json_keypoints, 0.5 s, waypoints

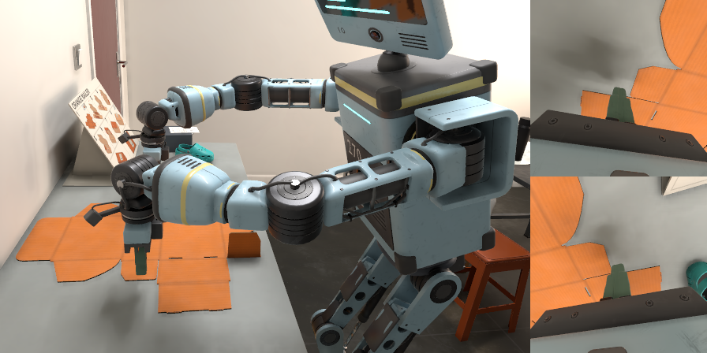R 630 -260 57, 0 0 -100, -1 -100 0, 0. L 628 168 56, -1 0 -100, 1 -100 0, 0. Base. Camera 545 923 594, -19 -90 -39, -98 17 8
{"right": {"points": [630.1, -259.4, 177.0, 630.4, -250.0, 56.9, 630.2, -270.0, 57.0]}, "left": {"points": [628.8, 167.7, 176.4, 627.9, 158.3, 56.4, 627.8, 178.3, 56.5]}, "base": [0.0, 0.0, 0.000]}

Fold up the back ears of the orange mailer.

{"right": {"points": [634.0, -250.4, 129.5, 634.3, -241.0, 9.5, 634.1, -261.0, 9.6]}, "left": {"points": [633.4, 148.3, 127.7, 631.7, 138.4, 7.7, 631.6, 158.8, 7.8]}, "base": [0.0, 0.1, 0.000]}
